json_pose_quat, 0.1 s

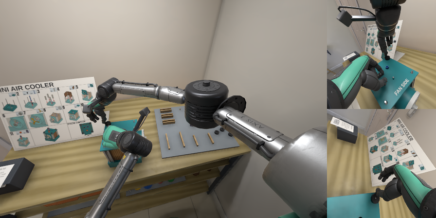R 554 171 170, -1 1 -100, 55 83 1, 27, tips 15 28 124, 24 70 125, 6 71 125, -10 40 66, -21 39 60. L 449 79 167, 50 -3 -87, -44 -87 -22, 5, tips 16 -33 123, 16 -62 125, 6 -43 74, -10 -40 66, -22 -39 59. Base. Head -14 41. Camera 88 -20 615, 72 -18 -67, -23 -97 0
{"right": {"position": [0.554, 0.171, 0.170], "rotation": [0.005, -0.287, -0.958, -0.005], "gripper": 0.027, "thumb": [0.015, 0.028, 0.124], "index": [0.024, 0.070, 0.125], "middle": [0.006, 0.071, 0.125], "ring": [-0.010, 0.040, 0.066], "little": [-0.021, 0.039, 0.060]}, "left": {"position": [0.449, 0.079, 0.167], "rotation": [0.052, -0.933, 0.252, -0.252], "gripper": 0.005, "thumb": [0.016, -0.033, 0.123], "index": [0.016, -0.062, 0.125], "middle": [0.006, -0.043, 0.074], "ring": [-0.010, -0.040, 0.066], "little": [-0.022, -0.039, 0.059]}, "base": [0.000, 0.000, 0.000], "head": [-0.237, 0.719]}

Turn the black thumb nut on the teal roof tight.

{"right": {"position": [0.561, 0.164, 0.167], "rotation": [0.005, -0.287, -0.958, -0.004], "gripper": 0.036, "thumb": [0.011, 0.020, 0.125]}, "left": {"position": [0.450, 0.080, 0.148], "rotation": [0.058, -0.935, 0.255, -0.239], "gripper": 0.031, "thumb": [-0.002, -0.007, 0.123], "index": [0.015, -0.062, 0.125], "middle": [0.006, -0.044, 0.074], "little": [-0.021, -0.039, 0.059]}, "head": [-0.235, 0.719]}
